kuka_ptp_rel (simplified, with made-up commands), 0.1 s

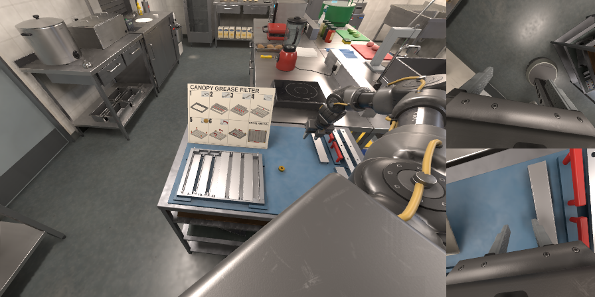R joints 83 83 -118 70 -42 1 -57, 386 -776 75, 22 -19 -95, -66 -76 0, 46. L joints -28 125 23 116 -67 23 136, 417 475 326, 0 0 -100, 0 -100 0, 110. Torso joints 906. Base. Head -35 48. Camera 114 -45 700, 55 -38 -74, -57 -82 0

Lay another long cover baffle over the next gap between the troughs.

R: PTP_REL {A1 -1.96, A2 -2.27, A3 -0.61, A4 -7.29, A5 0.58, A6 5.71, A7 -2.08}
L: PTP_REL {A1 -0.03, A2 0.01, A3 0.00, A4 -0.05, A5 0.02, A6 0.01, A7 -0.03}
